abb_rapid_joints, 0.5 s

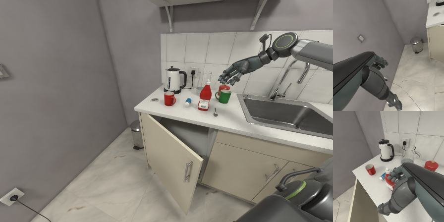R joints 12 108 85 132 -62 27, 553 -589 1162, 8 64 -76, 95 -27 -13, 87, tips 18 3 148, 25 108 149, 5 109 149, -15 109 145, -32 107 130. L joints 23 136 124 120 -55 37, 439 404 1203, 0 0 -100, -100 0 0, 114, tips 18 13 147, 25 -124 148, 5 -124 149, -15 -125 145, -33 -123 122. Torso joints 594. Camera 134 -37 1345, 77 -35 -53, -41 -91 0
T_ROB_R: MoveAbsJ [11.6,108.0,84.7,132.0,-62.4,26.7], vmax, fine, tool0;
T_ROB_R: g_MoveTo 87.4;
T_ROB_R: Set_thumb [18.0,3.3,148.3];
T_ROB_R: Set_index [24.9,108.3,149.4];
T_ROB_R: Set_middle [4.8,108.7,149.1];
T_ROB_R: Set_ring [-14.8,109.5,144.7];
T_ROB_R: Set_little [-32.1,106.8,129.6];
T_ROB_L: MoveAbsJ [23.1,135.9,123.6,119.8,-54.9,36.6], vmax, fine, tool0;
T_ROB_L: g_MoveTo 114.2;
T_ROB_L: Set_thumb [17.9,12.6,147.0];
T_ROB_L: Set_index [25.1,-124.1,148.4];
T_ROB_L: Set_middle [4.8,-124.5,149.1];
T_ROB_L: Set_ring [-14.9,-125.1,144.7];
T_ROB_L: Set_little [-33.4,-123.0,122.4];
Set_torso [593.9];

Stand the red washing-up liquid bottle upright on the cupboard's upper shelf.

T_ROB_R: MoveAbsJ [4.0,95.9,79.5,140.5,-41.9,21.4], vmax, fine, tool0;
T_ROB_R: g_MoveTo 87.7;
T_ROB_R: Set_thumb [18.1,3.0,148.3];
T_ROB_R: Set_index [24.9,108.5,149.4];
T_ROB_R: Set_middle [4.8,108.9,149.1];
T_ROB_R: Set_ring [-14.8,109.7,144.7];
T_ROB_R: Set_little [-33.1,111.0,127.8];
T_ROB_L: MoveAbsJ [23.1,135.8,123.6,119.8,-54.9,36.7], vmax, fine, tool0;
